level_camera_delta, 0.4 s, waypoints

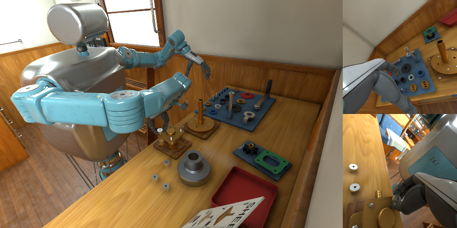R -93 457 599, 1 100 1, -100 1 -6, 15, tips 16 30 124, 25 60 125, 6 60 125. L 105 355 918, 0 100 0, -95 0 31, 96, tips 15 12 123, 21 -106 124, 4 -106 125. Base. Camera 1397, -5 54 84, 100 9 0

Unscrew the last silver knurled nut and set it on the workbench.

R499500499499395499486t503531486i496483493m500486493 L500500500500500500500 B500500500
